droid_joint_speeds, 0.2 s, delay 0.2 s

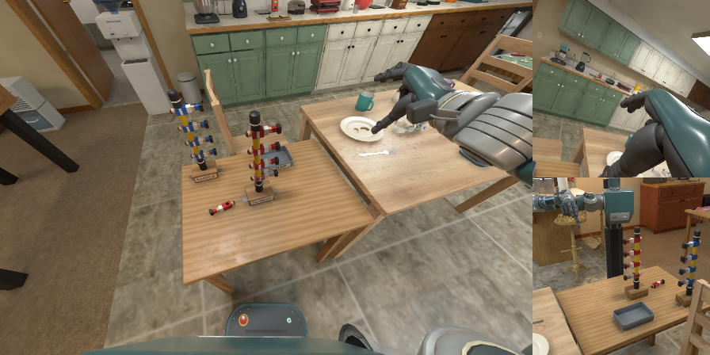R joints 57 91 -40 135 42 -46 73, 514 -260 441, 65 19 -74, 76 -10 64, 96, tips 15 -12 123, 24 105 124, 6 106 125, -10 40 66, -22 39 60. Torso joints 637. Base. Head 0 51. Camera 127 -5 652, 63 1 -78, 1 -100 0

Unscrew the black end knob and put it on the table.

[1.01, -0.57, -0.59, -0.20, 0.76, -0.92, -0.36, 0.00, 0.000, 0.000, 0.000, 0.000, 0.000, 0.000, 0.000, 0.000, 0.000, 0.000, 0.000, 0.000, 0.000, 0.000, 0.000, -0.010, 0.000, 0.000, 0.00, 0.00, 0.00]
